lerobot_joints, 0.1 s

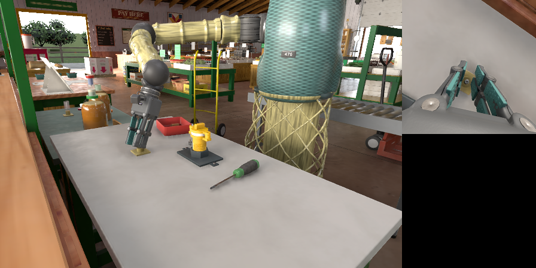R joints 83 58 78 106 -122 -63 67, 796 -337 44, 42 -6 -91, -15 -99 0, 21. Torso joints 702. Camera 1374 209 331, -84 -45 -32, -48 88 2
{"j1.pos": 83.5, "j2.pos": 58.4, "j3.pos": 78.4, "j4.pos": 105.9, "j5.pos": -121.8, "j6.pos": -62.6, "j7.pos": 66.6, "grip.pos": 19, "t1.pos": 702.2}

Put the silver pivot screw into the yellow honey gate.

{"j1.pos": 83.5, "j2.pos": 58.5, "j3.pos": 78.3, "j4.pos": 105.8, "j5.pos": -121.7, "j6.pos": -62.5, "j7.pos": 66.6, "grip.pos": 7, "t1.pos": 702.1}
